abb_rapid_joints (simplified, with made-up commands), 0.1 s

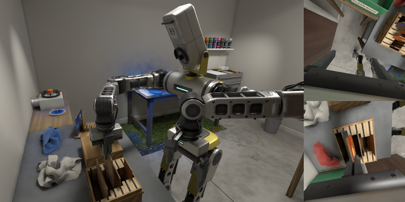R joints 89 6 -88 64 -92 91 158, 516 3 211, 0 0 -100, -98 17 0, 3. L joints 130 60 -125 112 -72 84 -135, 400 280 280, 0 0 -100, 0 -100 0, 110. Torso joints 463. Base. Camera 737 530 650, -59 -72 -35, -78 62 4
T_ROB_R: MoveAbsJ [89.0,5.8,-87.6,64.2,-92.0,91.5,158.4], v10, fine, tool0;
T_ROB_R: g_MoveTo 3.4;
T_ROB_L: MoveAbsJ [129.9,59.6,-124.8,111.7,-72.0,83.9,-134.8], v10, fine, tool0;
T_ROB_L: g_MoveTo 110.0;
Set_torso [462.8];
Set_base [0.0,0.0,0.0];

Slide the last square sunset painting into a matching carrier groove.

T_ROB_R: MoveAbsJ [88.8,5.8,-87.7,64.2,-92.1,91.3,158.4], v20, fine, tool0;
T_ROB_R: g_MoveTo 0.0;
Set_base [0.1,0.0,0.0];
